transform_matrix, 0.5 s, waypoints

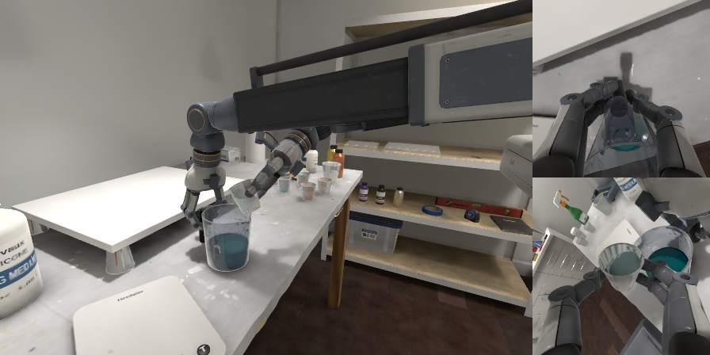R 612 94 165, 29 79 -54, 55 -60 -58, 38, tips 0 -27 146, 12 30 146, -12 27 146. L 747 76 71, 16 -6 -99, -38 -92 0, 8, tips 0 13 145, 12 -13 146, -12 -13 146. Camera 342 545 353, 44 -85 -28, -89 -46 1
right matrix: 0.785 0.548 0.290 0.612 0.129 -0.603 0.787 0.094 0.606 -0.580 -0.544 0.165; gripper: 0.038; thumb: 0.000 -0.027 0.146; index: 0.012 0.030 0.146; middle: -0.012 0.027 0.146
left matrix: 0.911 -0.382 0.158 0.747 -0.376 -0.924 -0.064 0.076 0.170 -0.001 -0.985 0.071; gripper: 0.008; thumb: 0.000 0.013 0.145; index: 0.012 -0.013 0.146; middle: -0.012 -0.013 0.146

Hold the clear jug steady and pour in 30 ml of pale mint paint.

right matrix: 0.924 0.355 0.139 0.615 0.077 -0.532 0.844 0.095 0.373 -0.769 -0.519 0.167; gripper: 0.024; thumb: 0.000 -0.019 0.144; index: 0.012 0.022 0.145; middle: -0.012 0.021 0.145
left matrix: 0.911 -0.382 0.158 0.747 -0.376 -0.924 -0.064 0.076 0.170 -0.001 -0.985 0.072; gripper: 0.000; thumb: 0.000 0.005 0.142; index: 0.012 -0.007 0.144; middle: -0.012 -0.007 0.144
